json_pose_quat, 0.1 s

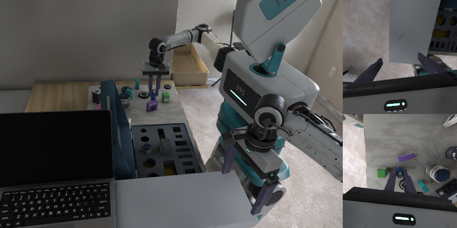R 285 -455 940, 1 0 -100, 98 -22 1, 23. L 350 320 1147, 0 0 -100, 0 -100 0, 128. Base. Camera 770 664 1749, -38 -70 -61, -91 40 10
{"right": {"position": [0.285, -0.455, 0.940], "rotation": [0.001, 0.780, 0.625, 0.004], "gripper": 0.023}, "left": {"position": [0.350, 0.320, 1.147], "rotation": [0.000, -1.000, 0.000, 0.000], "gripper": 0.128}, "base": [0.000, 0.000, 0.000]}

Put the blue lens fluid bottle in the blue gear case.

{"right": {"position": [0.291, -0.445, 0.980], "rotation": [0.000, 0.780, 0.626, 0.003], "gripper": 0.000}}
